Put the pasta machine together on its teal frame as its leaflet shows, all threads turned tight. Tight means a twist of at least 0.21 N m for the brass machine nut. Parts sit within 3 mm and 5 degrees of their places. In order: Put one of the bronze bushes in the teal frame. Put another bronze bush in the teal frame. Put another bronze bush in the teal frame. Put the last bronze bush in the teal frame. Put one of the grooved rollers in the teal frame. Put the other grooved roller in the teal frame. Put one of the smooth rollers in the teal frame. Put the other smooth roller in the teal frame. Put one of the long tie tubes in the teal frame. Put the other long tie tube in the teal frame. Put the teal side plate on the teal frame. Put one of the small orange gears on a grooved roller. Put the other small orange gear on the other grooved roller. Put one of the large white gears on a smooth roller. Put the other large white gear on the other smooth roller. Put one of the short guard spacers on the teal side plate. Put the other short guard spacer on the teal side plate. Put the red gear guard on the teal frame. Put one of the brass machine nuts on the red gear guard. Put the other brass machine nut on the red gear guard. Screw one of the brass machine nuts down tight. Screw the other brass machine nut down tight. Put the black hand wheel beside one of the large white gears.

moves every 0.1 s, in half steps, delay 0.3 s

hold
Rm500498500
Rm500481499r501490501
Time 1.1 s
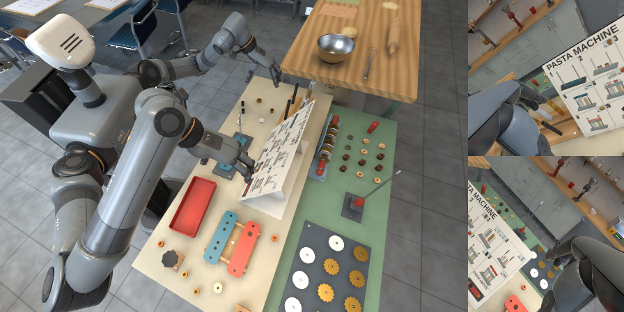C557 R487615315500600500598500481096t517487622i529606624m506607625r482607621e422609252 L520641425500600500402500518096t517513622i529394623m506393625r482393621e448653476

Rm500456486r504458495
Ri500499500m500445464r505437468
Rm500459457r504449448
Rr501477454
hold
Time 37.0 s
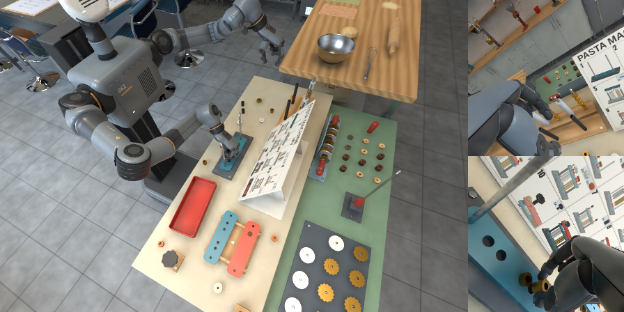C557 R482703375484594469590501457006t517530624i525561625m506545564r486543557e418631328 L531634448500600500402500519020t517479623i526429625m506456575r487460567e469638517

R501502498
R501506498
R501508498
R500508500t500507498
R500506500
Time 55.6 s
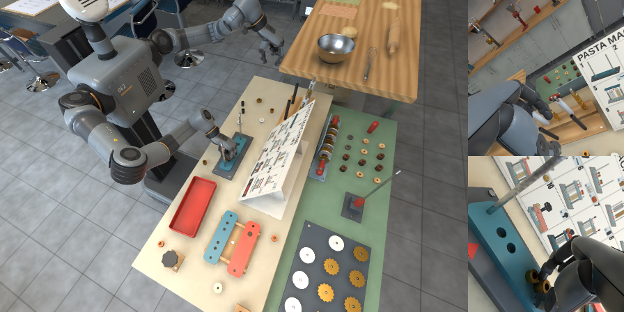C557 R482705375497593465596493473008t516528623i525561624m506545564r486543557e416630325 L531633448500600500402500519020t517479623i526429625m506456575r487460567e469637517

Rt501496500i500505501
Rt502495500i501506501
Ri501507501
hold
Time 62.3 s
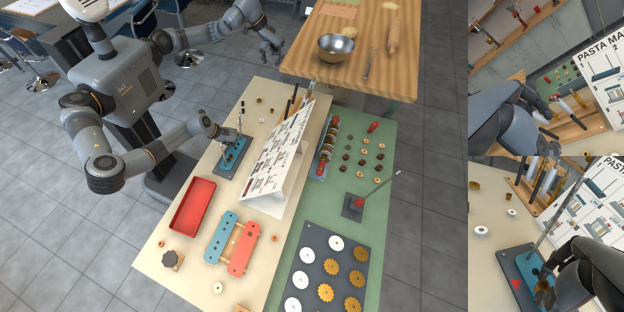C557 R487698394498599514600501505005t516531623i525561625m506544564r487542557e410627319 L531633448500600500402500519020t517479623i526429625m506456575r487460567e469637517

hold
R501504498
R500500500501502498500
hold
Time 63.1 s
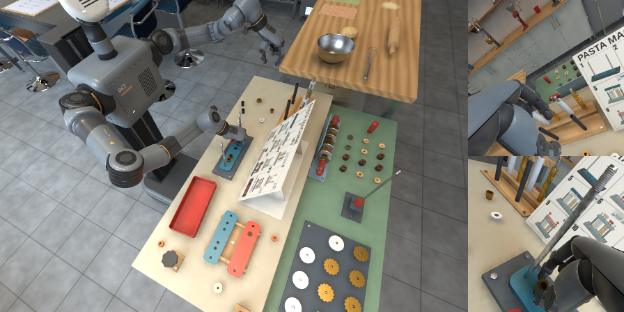C557 R493702397500599513600500494006t517531624i525561625m506545564r486543556e413631323 L531633448500600500402500519020t517479623i526429625m506456575r487460567e469637517

R498510499
hold
hold
hold
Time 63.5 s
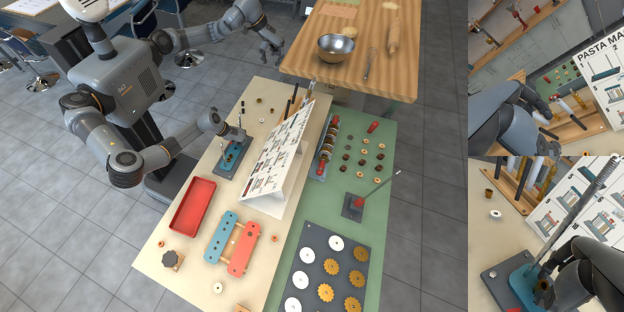C557 R493703397500599513600500494006t517531624i525561625m506545564r486543556e413632323 L531633448500600500402500519020t517479623i526429625m506456575r487460567e469637517

R501506498t501506498i500494498
R498508499t500502500i500498500
R498508499t500499500i500501500
Ri500502500
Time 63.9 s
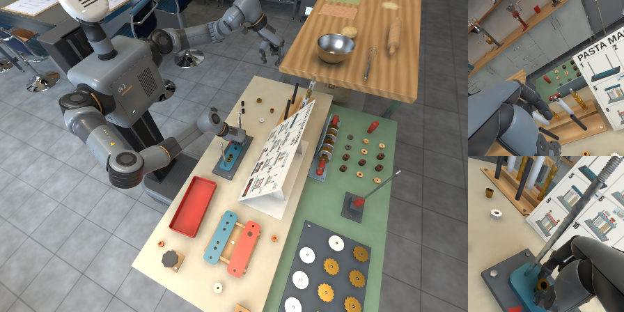C557 R493704397501599514600500494006t517531624i525561625m506545564r486543556e413632323 L531633448500600500402500519020t517479623i526429625m506456575r487460567e469637517

Rt500498500i500502500
Rt500498500i500503500
Rt500495500i500505500m500500502r500499502
Rt500496500m500499505r500499505
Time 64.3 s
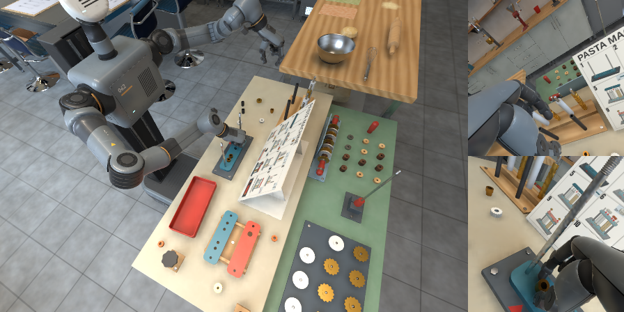C557 R493705397500599514600501494009t517529624i525563625m506545564r486543556e413633323 L531634448500600500402500519020t517479623i526429625m506456575r487460567e469637517

Rm500498507r500499505
Rm500499507r500499505
Rm500500506r500499505
Rr500499505
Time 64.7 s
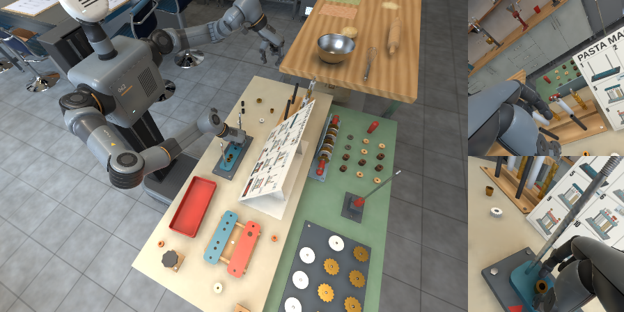C557 R493705397500599513600500494015t517524624i525567625m506544567r487542560e413633323 L531633448500600500402500519020t517479623i526429625m506456575r487460567e469637517

hold
Rm500500501
hold
hold
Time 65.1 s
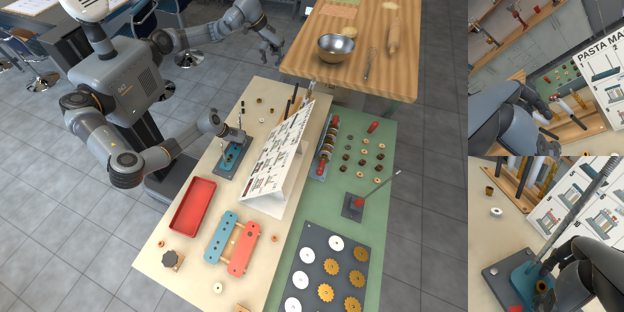C557 R493705397500599513600500494015t517524624i525568625m506544574r487540566e413633323 L531633448500600500402500519020t517479623i526429625m506456575r487460567e469637517

R500486500e503482499 L502516501
R502472497 L505536503
R506464480497508501500t500501500 L507558507503500499500
R513458458494518501500 L510576507506500499500
R519450438492526502500 L512588508506500499500
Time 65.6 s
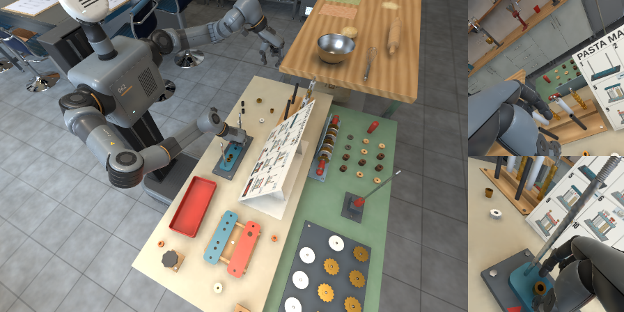C557 R493702396500599514600500494015t517524624i525568625m506544575r487540567e413630323 L532637448500600500402500519020t517479623i526429625m506456575r487460567e468639518

R521446423489530502500 L513594509506500499500
R516448413491530503500 L513598509506498499500
R509454406491528503500e474462478 L515598510506498499500
R497466402493522503500e464464474 L513598509506500499500
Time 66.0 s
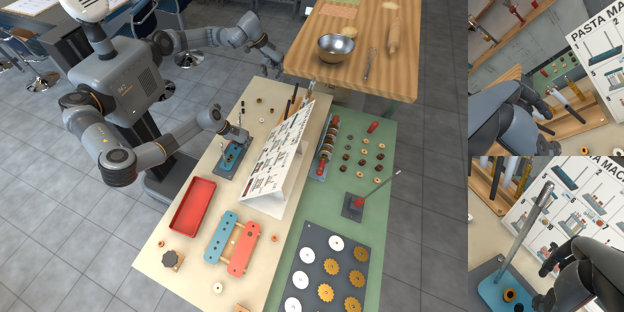C557 R497691384501600508597500477014t517525624i525568625m506544575r487540567e411623320 L534656450500600504402500519020t517479623i526429625m506456575r487460567e463646521

R486474400496516502500 L512598508506500499500
R474486400497508501500 L513596509506500499500
R468494398497504501500 L513596509504500498500
R465498399e431488467 L512588508504500498500
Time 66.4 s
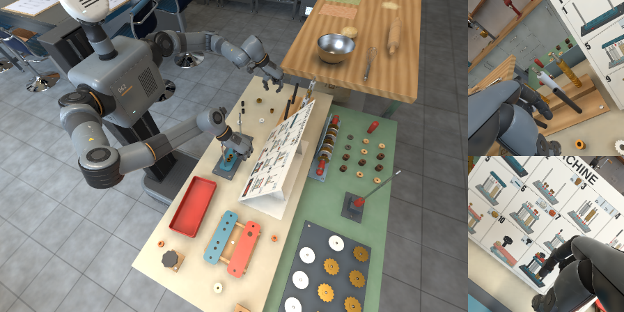C557 R496684362500600503592501460014t517525624i525568625m506544575r487540567e403616315 L537678452501600508402499518020t517479623i526429625m506456575r487460567e459652522

R466498402499502502500e434484474 L510578507
R464498401e435486479 L507560507503500499500
R464500401499502502500e437490483 L504540505
R464498398500504500500e435488486 L503518502
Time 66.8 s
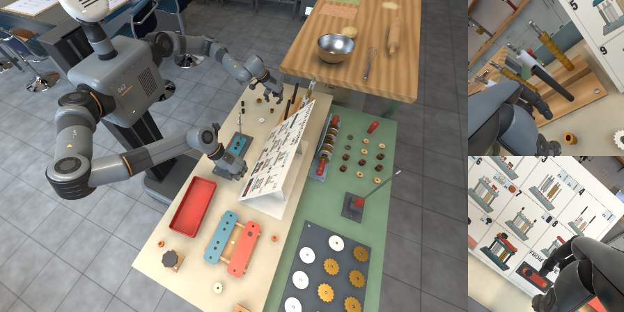C557 R489682339500600501591501458014t517525624i525568625m506544575r487540567e388614307 L540697454501599511402499519020t517479623i526429625m506456575r487460567e456658521

R463498402500504500500e442490491
R466498409e451490495
R471498417
R478498435497502501500
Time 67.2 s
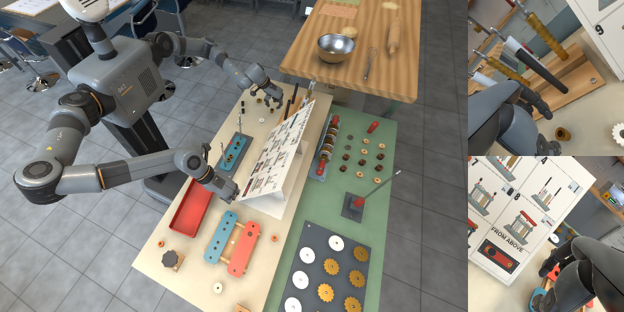C557 R481682317500600501590501456014t517525624i525568625m506544575r487540567e374611304 L541703455501599512402499519020t517479623i526429625m506456575r487460567e455660521

R485498457
R494498480
R497500493 L500500500
hold
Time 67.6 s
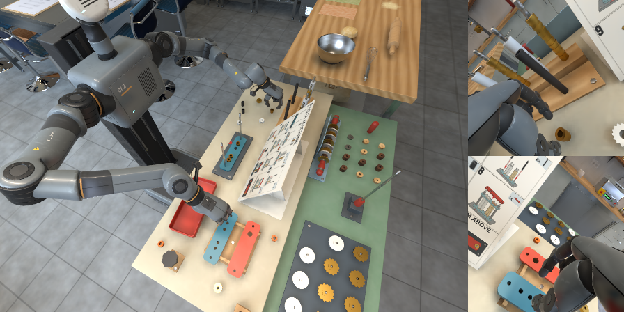C557 R476682303500600500590500456014t517525624i525568625m506544575r487540567e367610304 L541703455502599512402499519020t517479623i526429625m506456575r487460567e455660521

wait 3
Rt500498500i500502501m500500501
Rt500491501i501512502m500501511r500499505
Rt500478501i502521502m500512532r500501524
Rt500470500i503531499m500540546r499527549
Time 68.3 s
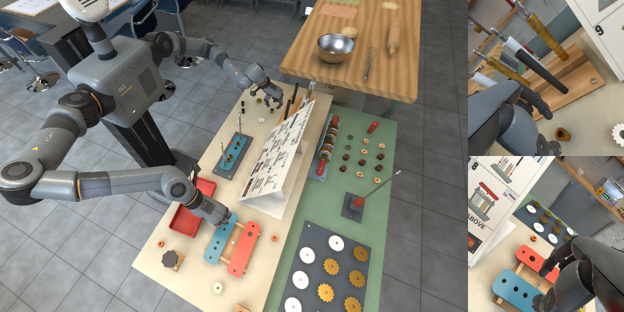C557 R475682302499600500590500455015t517525624i525568625m506544575r487540567e366610304 L541703455502599512402499519020t517479623i526429625m506456575r487460567e455660521

Rt500472497i503526496m500559536r496554549
Rm500551516r495563527
Rt500492498m500524501r497536507
Rm500510499r498518498
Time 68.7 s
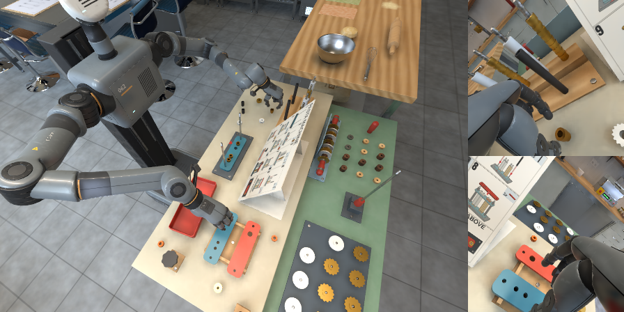C557 R476682302499600500590501455078t517495624i528600625m506579623r486563616e366610304 L541703455502599512402499519020t517479623i526429625m506456575r487460567e455660521

Rr499508498
Rm500503500
hold
hold
